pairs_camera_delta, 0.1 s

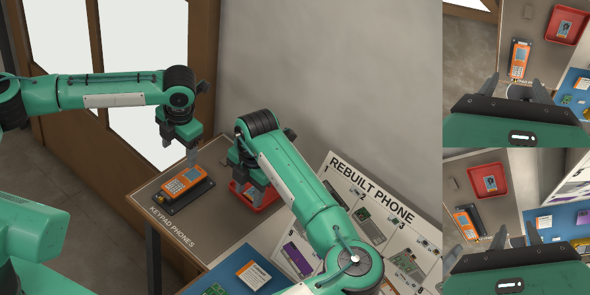R 61 104 1635, -5 68 74, 69 56 -46, 44. L -98 11 1710, -4 67 74, 69 56 -46, 75. Camera 1423, 5 -67 -74

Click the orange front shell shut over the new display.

R: position x=+1 y=-1 z=+0 rotation rx=+0.0 ry=+0.0 rz=+0.0 | L: position x=+0 y=-2 z=-2 rotation rx=-0.1 ry=-0.1 rz=+0.1
